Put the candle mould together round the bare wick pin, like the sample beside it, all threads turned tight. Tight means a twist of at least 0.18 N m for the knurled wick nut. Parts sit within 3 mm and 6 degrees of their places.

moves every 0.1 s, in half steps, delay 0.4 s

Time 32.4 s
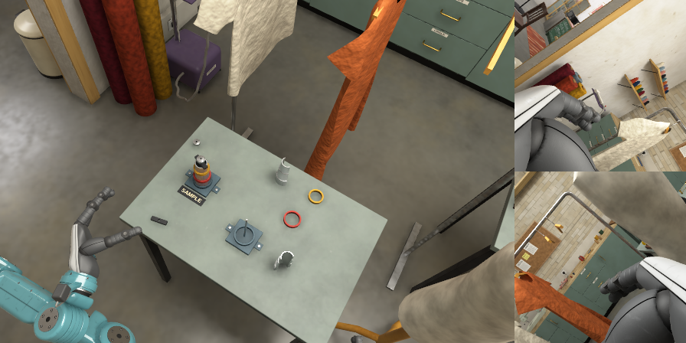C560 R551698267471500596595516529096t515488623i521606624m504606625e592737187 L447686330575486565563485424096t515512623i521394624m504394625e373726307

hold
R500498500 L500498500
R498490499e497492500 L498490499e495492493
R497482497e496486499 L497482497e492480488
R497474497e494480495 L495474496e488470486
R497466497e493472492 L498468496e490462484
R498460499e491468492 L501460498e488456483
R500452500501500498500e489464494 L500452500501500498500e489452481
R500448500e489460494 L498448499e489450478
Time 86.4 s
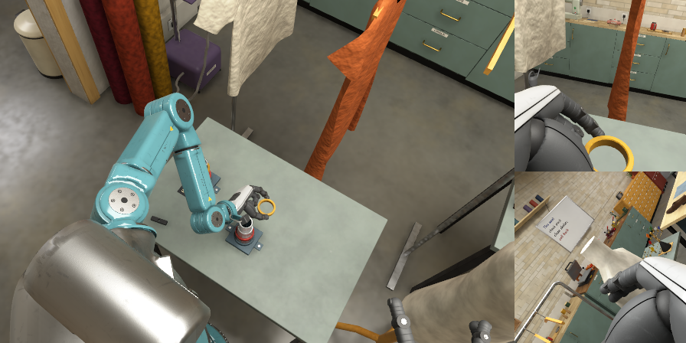C560 R566623270521500598597515479096t515488623i521606624m504606625e548669179 L523766368574567497496500400029t516483624i515421625m506456563e463699399

L495540496
L500526500
hold
L500502500
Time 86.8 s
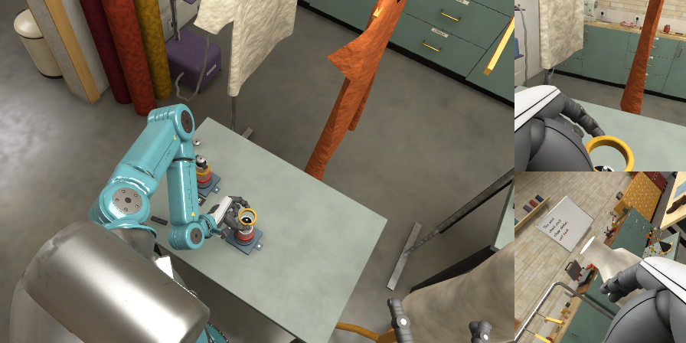C560 R566623270521500598597515479096t515488623i521606624m504606625e548669179 L513769362575566501501500400029t516483624i515421625m506456563e465706396

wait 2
L500502500
L500506500502500501500
L500512500
L502516501
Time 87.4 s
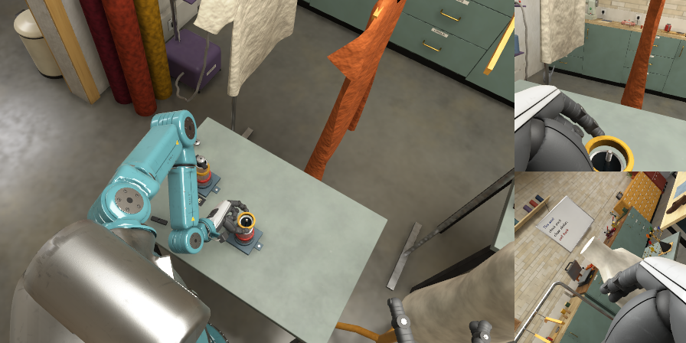C560 R566623270521500598597515479096t515488623i521606624m504606625e548669179 L513772362575566500501500400029t516483624i515421625m506456563e465708395

L500522500
L500530500
L500534500
L500532500
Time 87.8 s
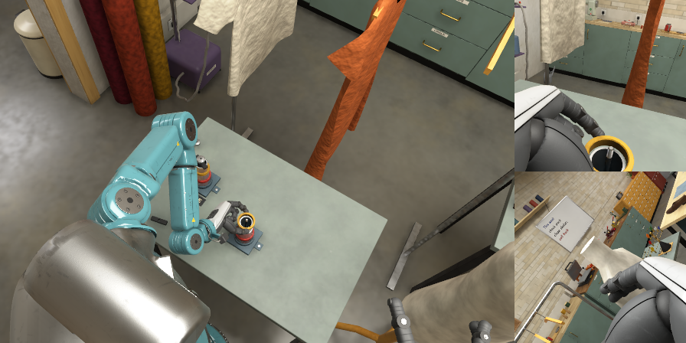C560 R566623270521500598597515479096t515488623i521606624m504606625e548669179 L513775362575567501501500400029t516483624i515421625m506456563e466709395

L500524500
L500518500
L500510500499500502500
hold
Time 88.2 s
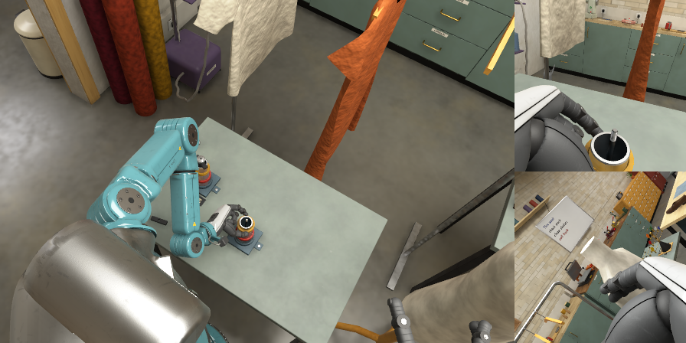C560 R566623270521500598597515479096t515488623i521606624m504606625e548669179 L514781362575566501501500400029t516483624i515421625m506456563e467712393

hold
hold
Le512496497
Le531492494
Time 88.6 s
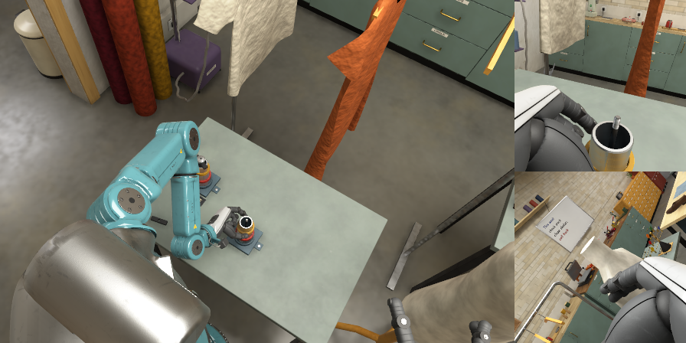C560 R566623270521500598597515479096t515488623i521606624m504606625e548669179 L513784362574567501501500400029t517483624i516421625m506456563e468713392

Le540488491
Le542488490
Lt500488499i500511499e539488490
Lt500499500i500501500
L500500500t500501500i500499500e515494497
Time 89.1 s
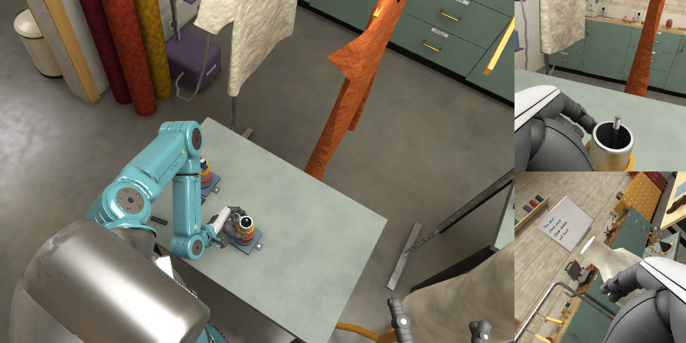C560 R566623270521500598597515479096t515488623i521606624m504606625e548669179 L513784362574567501501500400029t517483624i516421625m506456563e473712391

Lt500501500i500498500
L499490502t500502500i500498500
L494468501500498500500t500502500i500498500
L477454507500492503500t499510500i500493500m500501504
